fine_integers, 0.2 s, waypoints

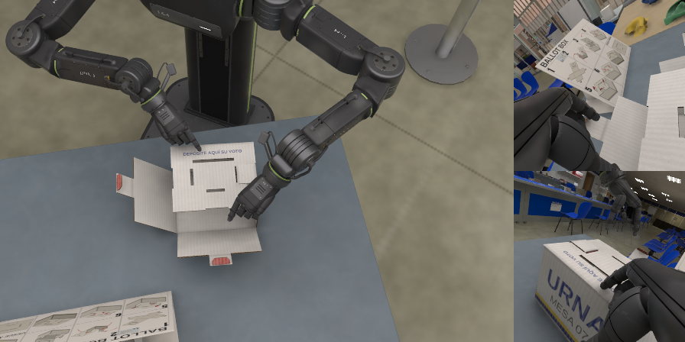R 388 126 143, -16 40 -90, 65 73 21, 52, tips 12 -5 104, 13 84 105, 5 37 63, -8 33 55, -18 33 50. L 537 320 195, 7 -17 -98, -92 37 -13, 45, tips 12 0 106, 13 -80 107, 6 -37 62, -8 -34 55, -18 -33 49. Base. Camera 1065 474 1489, -43 -11 -90, -36 93 6
38819,12607,14287,-9390,-26507,-4771,5228,1246,-463,10421,1253,8376,10544,544,3674,6254,-803,3346,5519,-1822,3306,4963,53683,32045,19531,17155,-25728,2811,4512,1244,-38,10568,1263,-7951,10654,554,-3669,6175,-807,-3359,5494,-1765,-3307,4938,0,0,0

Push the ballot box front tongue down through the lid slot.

38727,12601,13729,-9383,-26495,-4735,5183,1217,-419,10443,1226,8234,10559,471,3633,6244,-806,3345,5529,-1815,3312,4963,59986,32875,18422,19125,-24476,1314,5182,1225,424,10473,1248,-8316,10601,555,-3676,6230,-813,-3368,5554,-1741,-3311,4967,-7,-5,-2
